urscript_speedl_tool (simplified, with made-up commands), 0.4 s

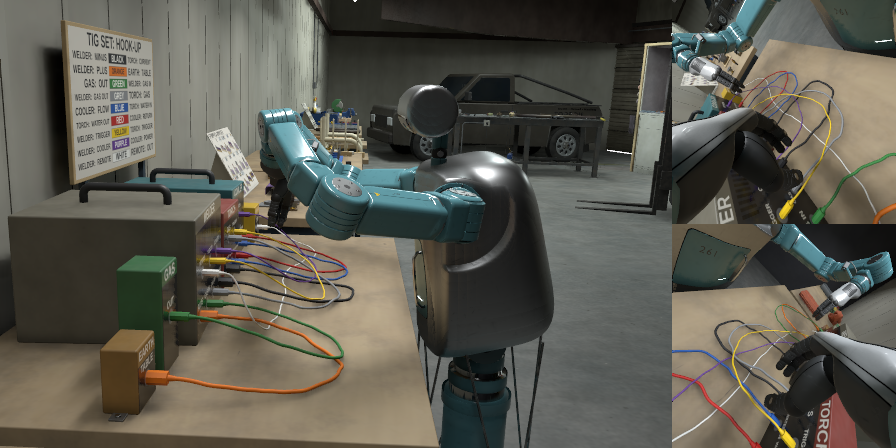R -126 311 1753, -10 100 -1, 10 0 -99, 39, tips 15 20 124, 24 74 125, 7 74 125. L -127 297 1414, -19 97 -18, -12 -21 -97, 37, tips 15 -21 124, 24 -73 126, 7 -73 125. Base. Camera 1324, 1 21 98, 100 -3 0

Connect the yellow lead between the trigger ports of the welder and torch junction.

right: speedl(in_tool([0.095, 0.014, -0.053, 0.00, 0.00, 0.00]), a=5)
right: rq_move(104)
right: set_thumb([0.000, -0.008, 0.000])
right: set_index([0.000, 0.009, 0.000])
right: set_middle([0.000, 0.008, 0.000])
left: speedl(in_tool([0.070, 0.003, -0.053, 0.00, 0.00, 0.00]), a=5)
left: rq_move(104)
left: set_thumb([0.000, 0.011, 0.000])
left: set_index([0.000, -0.011, 0.000])
left: set_middle([0.000, -0.011, 0.000])
set_base([0.000, 0.000, 0.000])
